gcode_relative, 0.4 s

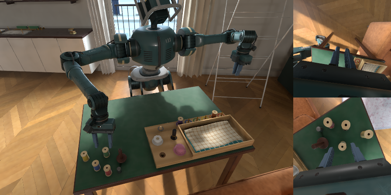R 561 -372 76, 25 -8 -96, -26 -97 1, 51. L 320 424 184, 1 1 -100, 100 1 1, 16. Base. Camera 1037 -274 666, -78 16 -61, 23 97 -3

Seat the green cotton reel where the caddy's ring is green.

T1 G91 G1 X1.5 Y0.4 Z-17.5 A0.0 B0.0 C0.0 S44.4
